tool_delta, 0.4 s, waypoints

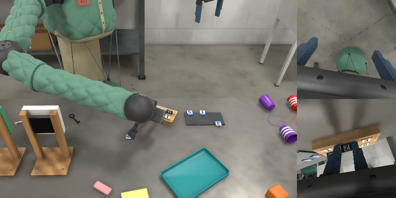R 30 643 695, 25 71 65, -92 -4 40, 23. L 258 401 1051, 0 100 0, -81 0 -59, 110. Camera 681, 1 63 77, 100 -1 0

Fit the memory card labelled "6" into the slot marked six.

R501500501500501500511 L500500500500500500500
